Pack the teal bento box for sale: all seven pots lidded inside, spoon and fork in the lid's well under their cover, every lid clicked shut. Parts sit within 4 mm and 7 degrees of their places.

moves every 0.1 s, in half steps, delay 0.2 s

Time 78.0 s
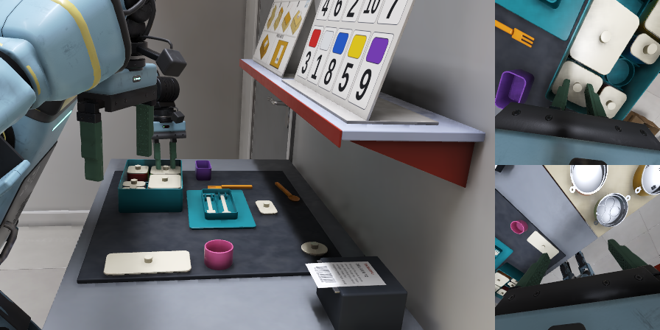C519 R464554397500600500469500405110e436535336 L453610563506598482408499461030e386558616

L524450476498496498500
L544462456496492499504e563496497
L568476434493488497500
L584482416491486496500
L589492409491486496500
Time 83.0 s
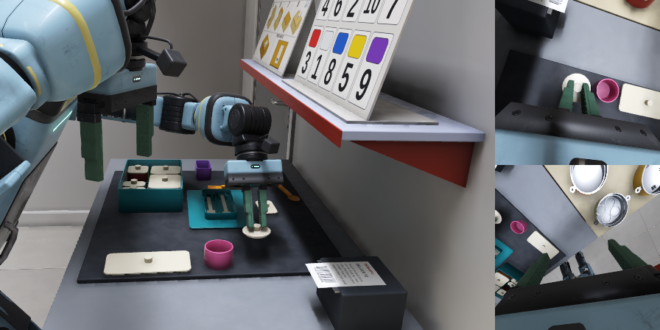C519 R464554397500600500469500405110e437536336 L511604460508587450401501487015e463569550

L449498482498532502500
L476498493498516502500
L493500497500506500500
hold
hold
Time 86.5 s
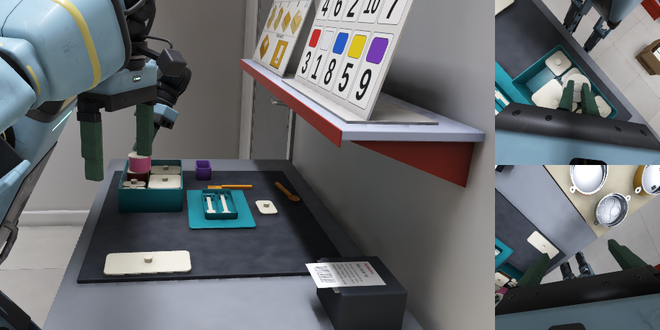C519 R464554397500600500469500405110e436535336 L437592542464586465431500572015e404564613

hold
L500500500
hold
hold
L504506501498500502500
L507512505497500505500
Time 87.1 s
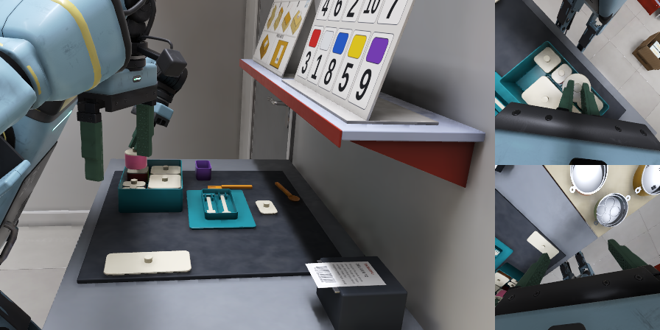C519 R464554397500600500469500405110e436535336 L436592544463587466432500574015e401563614

L505524503
L500536500
L498544498
L498546498
L498544500
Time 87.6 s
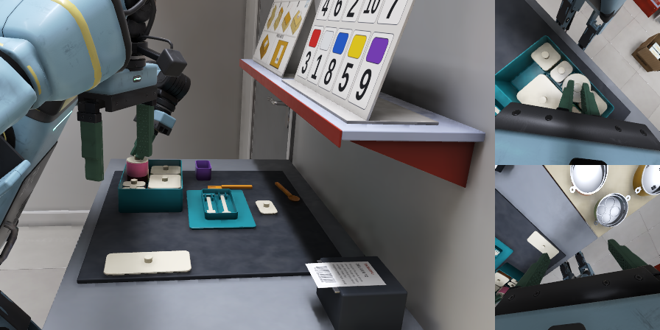C519 R464554397500600500469500405110e437535336 L436600545461585465432499574015e400565614

L500540500
L500528500
L500518500
L500510500
hold
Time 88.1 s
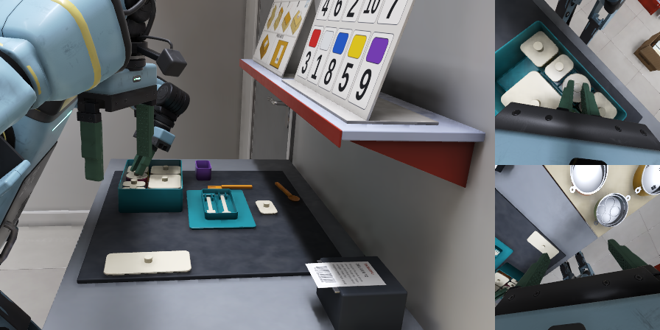C519 R464554397500600500469500405110e436535336 L436609545461586465432499574015e399568614

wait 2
L500500502500500500515
hold
L500500500
hold
L500496500
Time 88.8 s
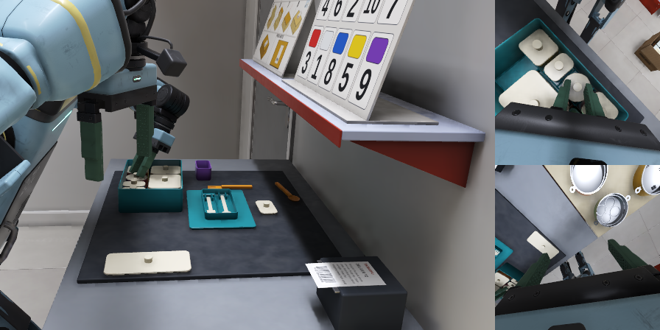C519 R464554397500600500469500405110e436535336 L436609545461586465432499574030e399568614

L502474500500498500500
L510454498500494500500
L531454491502476498500
L556466484503456497504e516488499
L583480476503436497500e525492494
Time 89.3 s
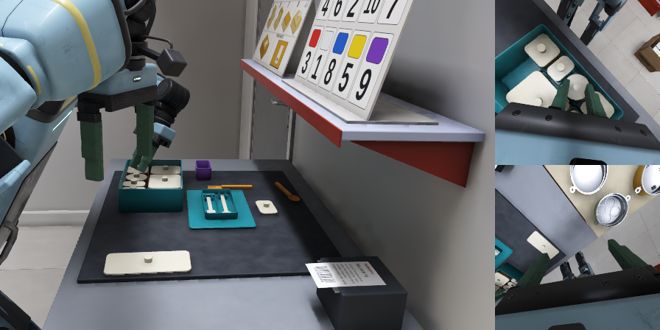C519 R464554397500600500469500405110e436535336 L438603544464586464429500570030e400566614

L604490471504420499500e535500490
L614498471506412499500
L617506474506410499500
L615514475506410499500
L616518477506410501500
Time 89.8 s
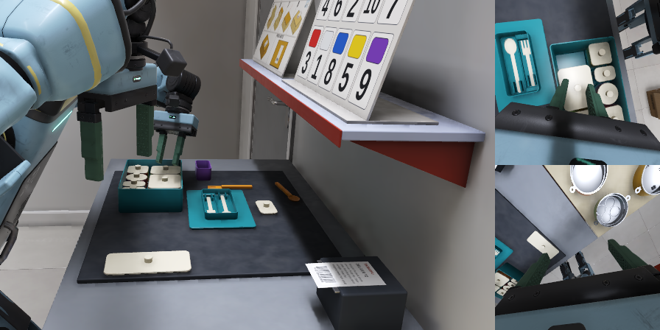C519 R464554397500600500469500405110e437536336 L464599537495589454400499509034e410567611

L616520479507410503500
L614522479507410503500e578506456
L612524480505410505500e583506447
L610524480505410505500e586508436
L602526482503414505500e583506429
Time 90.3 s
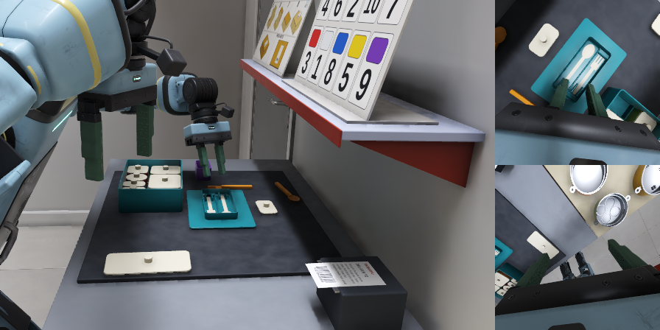C519 R464554397500600500469500405110e437535336 L495604532527592471428499431034e430569600

L593524484503422505500
L567520489503442503500
L541514493502464502500
L520508498500482500500
hold
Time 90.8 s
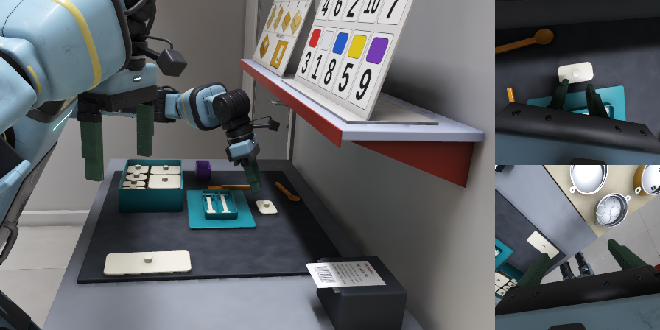C519 R464554397500600500469500405110e437535336 L519610527534594495488500401034e447571584

hold
hold
L502510502502502502500
L505522503504502501500
L509530502504500499500
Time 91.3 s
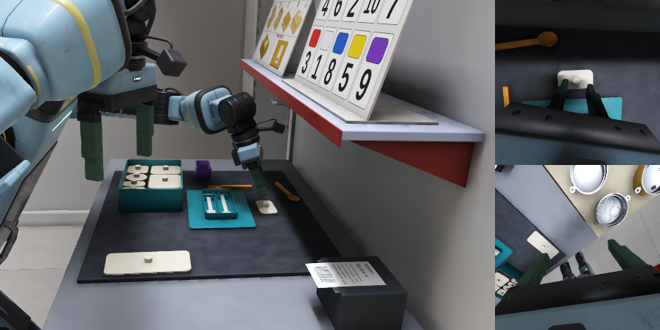C519 R464554397500600500469500405110e436535336 L520611527534594497492500400034e448571583

L511532502
L508528500
L506520499
L504510499
hold
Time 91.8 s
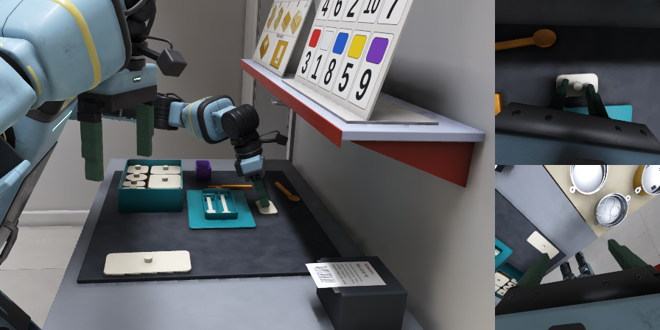C519 R464554397500600500469500405110e436535336 L522619528534594499492502400034e448575581

hold
L500500502500500500466
hold
hold
hold
L500500500
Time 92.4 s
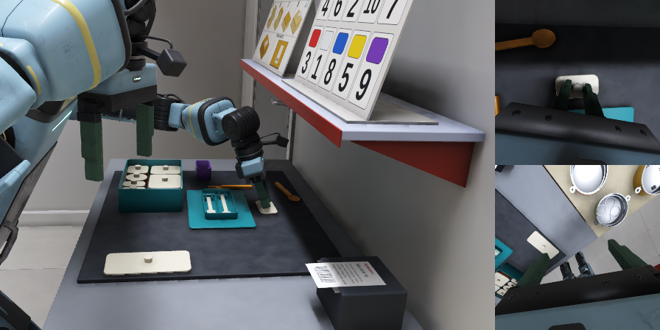C519 R464554397500600500469500405110e436535336 L523619528534594499492502400016e448575581

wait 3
L498488502
L493474508
L478464529
L459462554e462476553
L440460581
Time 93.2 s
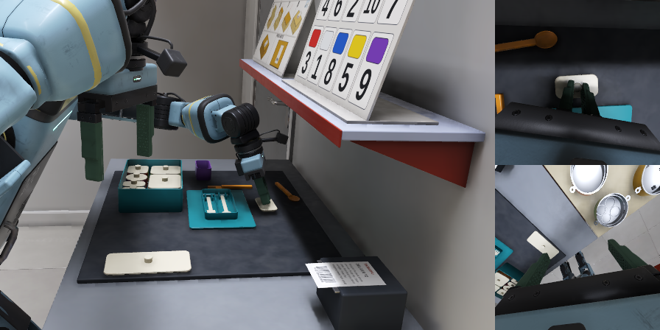C519 R464554397500600500469500405110e436535336 L522615529534594499492502400015e446573584

L425462598
L419470606498502502500
L419480606
L419486608500502500500
L419490606500502500500e379470555
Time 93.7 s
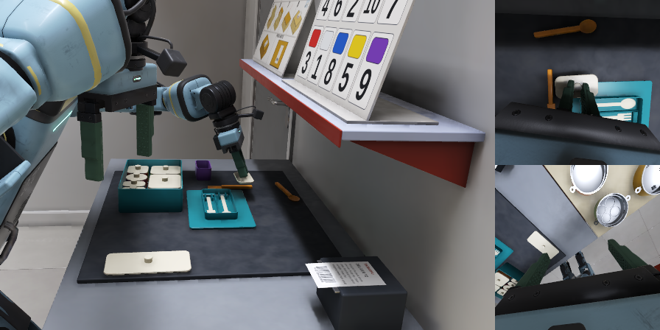C519 R464554397500600500469500405110e437536336 L503606554534594498491501400015e423568605

L422494601
L430498593
L447500569498502500500
L469500544
L486502519
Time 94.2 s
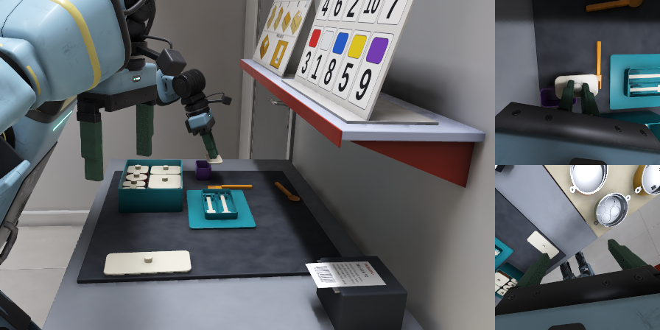C519 R464554397500600500469500405110e437536336 L482604581534594497490500400015e393561616

hold
L500500500
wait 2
L495506503502500502500
L489514505
L488518503
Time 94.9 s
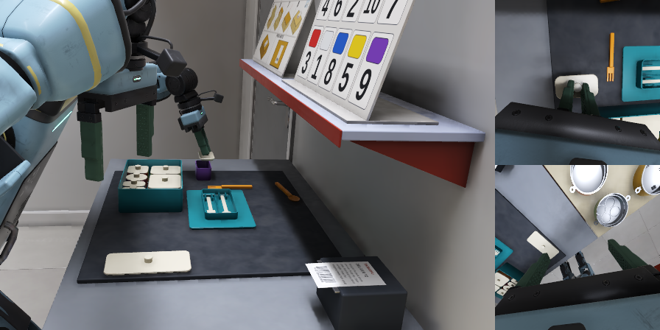C519 R464554397500600500469500405110e437536336 L479604585534594496490500401015e389560616

L492518502502500500500
L497520503
L498520500
L500526500
L500532500
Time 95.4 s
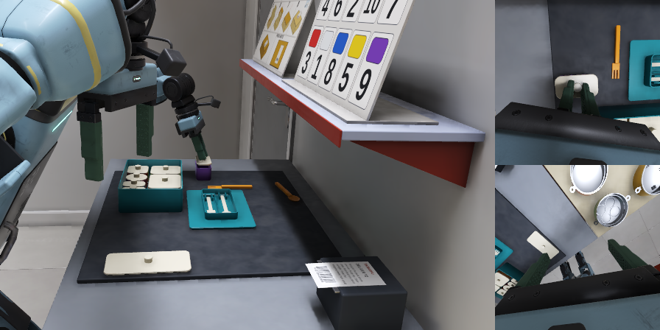C519 R464554397500600500469500405110e437536336 L477609586534594498490502401015e387560616

L500526500
hold
hold
L498502498499502506500
L496478491499508506500
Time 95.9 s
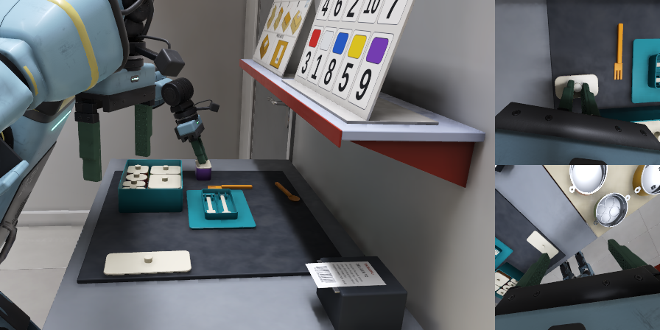C519 R464554397500600500469500405110e437536336 L477611585536593498490502401015e387560616

L493448467500524502500
L484430438500542498500
L474428407500562498500
L469434388500578500500
L467452378500586500500e556494492
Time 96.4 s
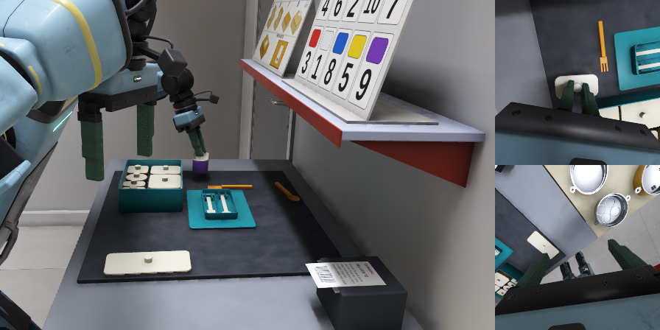C519 R464554397500600500469500405110e437536336 L475602578533594492472501404015e389559616

L464468375498588500500e563500490
L463482375498588500500e578512483
L461494377498588500500e589514475
L462502383498584500500
L467506397498576500500
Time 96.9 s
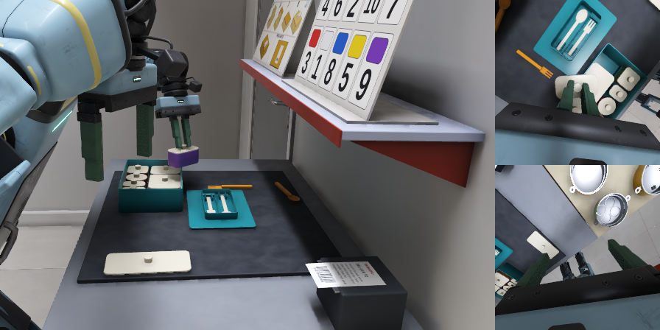C519 R464554397500600500469500405110e437536336 L466590545517594470412501453015e404560614

L476510425500554500500
L484510454500532500500
L491506479498516500500
hold
hold
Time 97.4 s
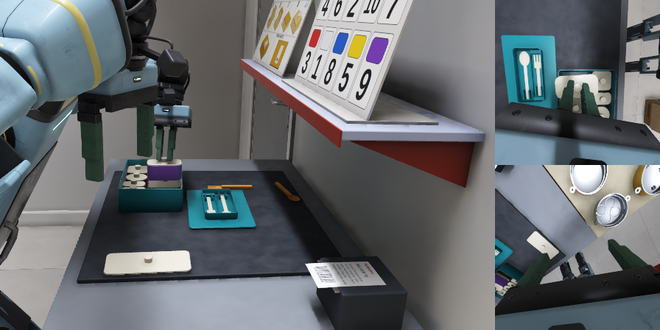C519 R464554397500600500469500405110e436535336 L458592521496594466401500512015e425564604

hold
L500506502502500500500
L499516504502500502500
L500528502
L504536499500500500500
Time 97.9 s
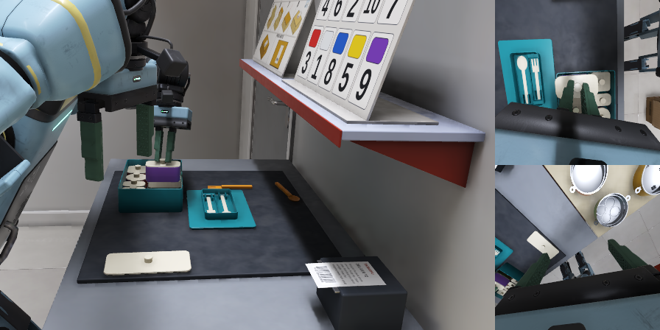C519 R464554397500600500469500405110e436535336 L458593521496594466401500513015e425565604

L503544497
L502548498
L502544498
L502538500
L502528500e495506503
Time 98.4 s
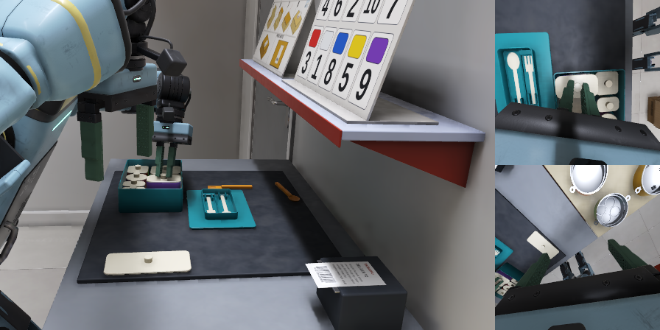C519 R464554397500600500469500405110e436535336 L459604521495594466401500513015e423570604

L500518500
L500508500
hold
hold
L500500500500500500515
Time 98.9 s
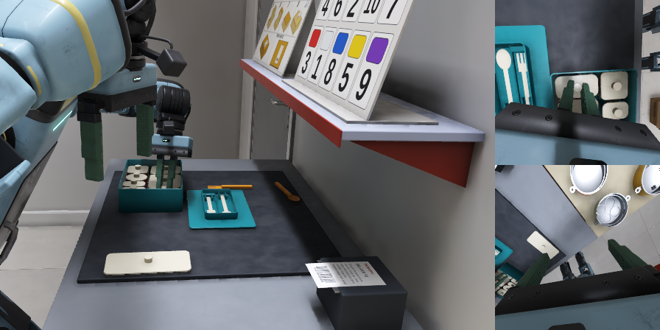C519 R464554397500600500469500405110e437535336 L459610521495594466401500513015e422572605

hold
hold
hold
L500496500
L502476502
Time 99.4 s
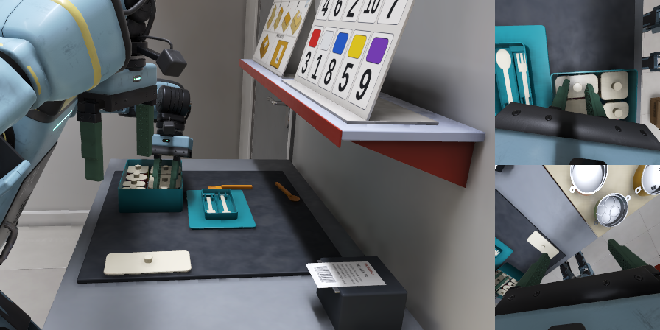C519 R464554397500600500469500405110e437535336 L459610521495594466401500513030e422572605

L509456504500498500500
L532460516498494500500
L560478530496490501500
L591496544494486499500
L612510553492482500500e509506494
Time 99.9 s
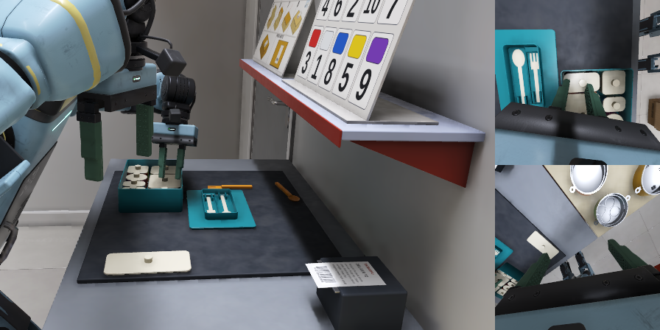C519 R464554397500600500469500405110e437535336 L466602524496593465400500509030e424569604

L621522558492480500500e518506488
L623528559494480499500e527508482
L621528559493480497500e532512477
L623526559493480497500e540510469
L621516559493480497500e549504461
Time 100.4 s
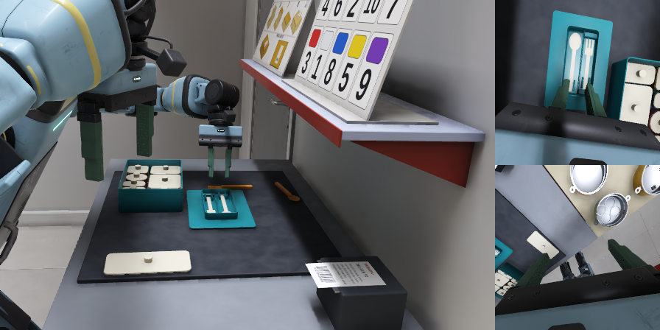C519 R464554397500600500469500405110e437536336 L498607540503590457400499491030e430571600

L617508556493480497500e554496456
L603512549495482497500
L591520544495484497500
L580522538495486497500
L562528530497488497500
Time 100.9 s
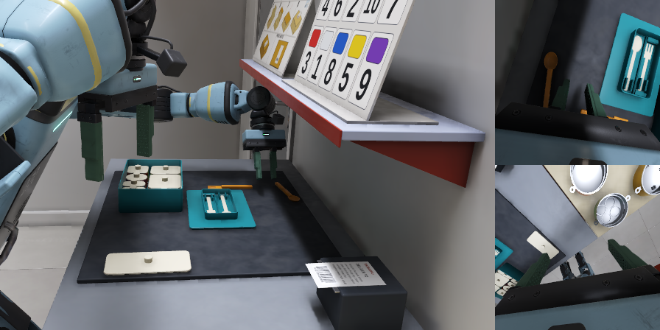C519 R464554397500600500469500405110e437536336 L527611554511587453403499475030e444571587

L543528519
L521516510502496498500
L506504501
hold
hold
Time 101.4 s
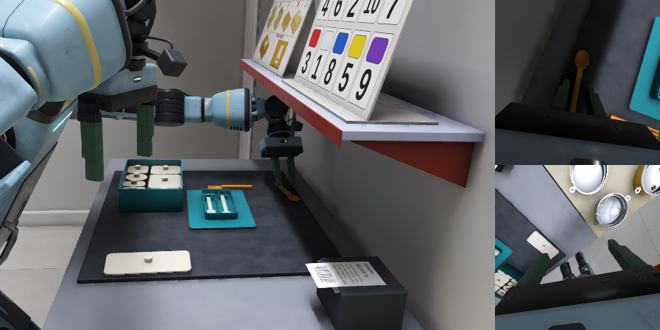C519 R464554397500600500469500405110e437536336 L537616559515586452405500470030e451570578

L499508496502498502500
L499516494
L500520492
L504518489
L503510493
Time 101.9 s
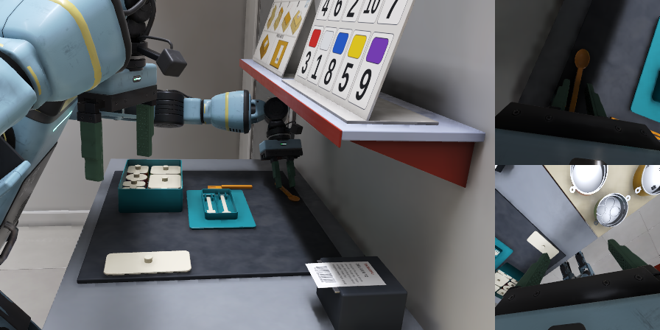C519 R464554397500600500469500405110e437536336 L536619557515587453405500469030e451572578

hold
hold
L500500500500500500470
hold
hold
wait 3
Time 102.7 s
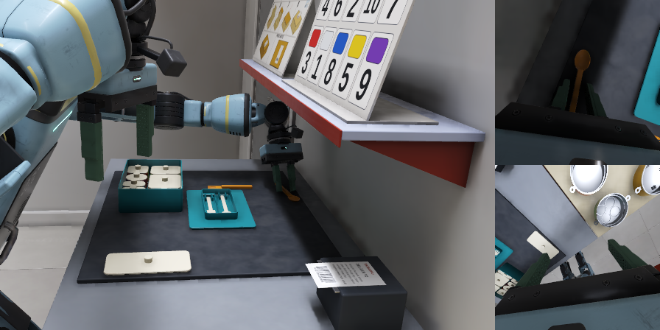C519 R464554397500600500469500405110e437536336 L537620557515587453405500469030e451572577

hold
hold
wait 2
L498488498
L492474493
L475462479500504500500
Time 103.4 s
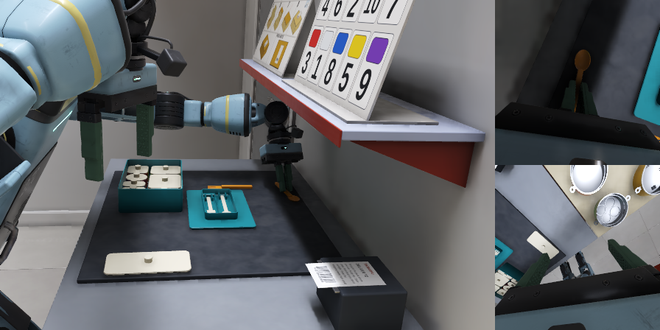C519 R464554397500600500469500405110e437536336 L537620556515587453405500469010e451572577

L453460461500506500500e466496548
L433464447500508500500e455500555
L421470437498510500500e454502551
L413480429496510501500
L405488422496512501500
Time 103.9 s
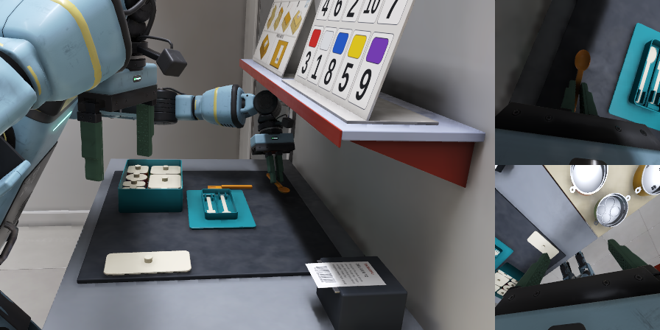C519 R464554397500600500469500405110e437536336 L527611549514587454404501472010e444572587

L405496422498512500500
L408504426498512502500
L425510439498510502500
L452512459498506500500
L475510479
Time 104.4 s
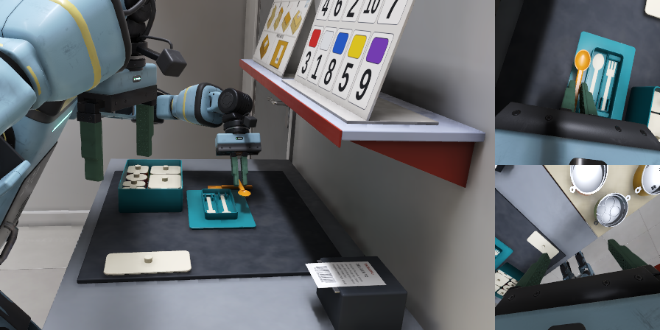C519 R464554397500600500469500405110e437536336 L501609527509587451401500483010e433575597

L490506492
hold
hold
hold
L502508500500502502500
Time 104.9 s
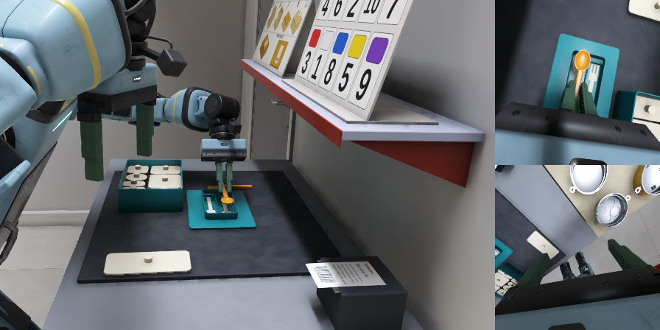C519 R464554397500600500469500405110e437536336 L496611523508586450401500484010e432576597

L502518502502502502500
L502526502e502502498
L502528502
L500522502500500500500
L498516500
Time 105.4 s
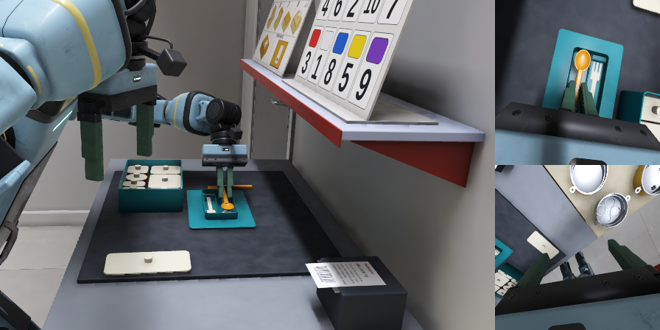C519 R464554397500600500469500405110e437535336 L496616523507587451401500485010e432577597

L500506500
hold
hold
L500500500500500500510
L500500500500500500504
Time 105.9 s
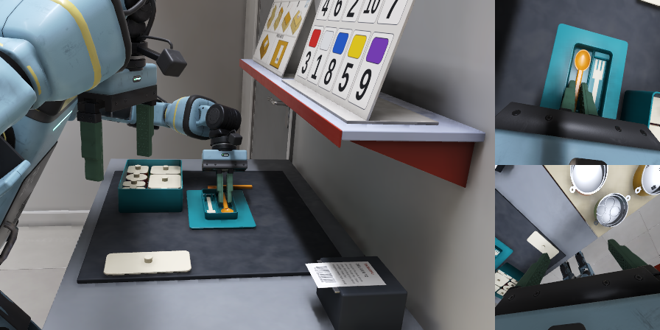C519 R464554397500600500469500405110e437535336 L496618523507587451401499486010e431578597

hold
hold
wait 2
L500478500
L500458500500502500500
L500468508504510499500
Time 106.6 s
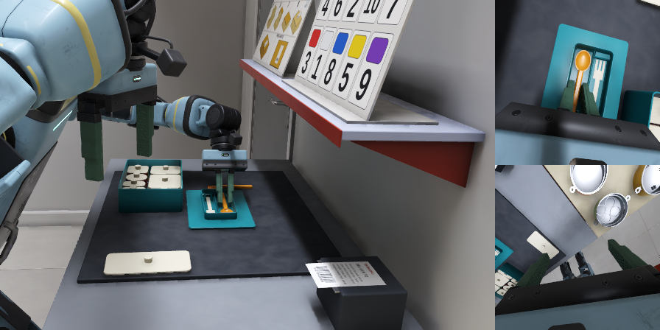C519 R464554397500600500469500405110e437536336 L496616523507587451401499485014e432578597

L498490517508522500500
L495500534514540499500
L495502550520558498516
L495504561523570495500
L496504564525576491500e520476489
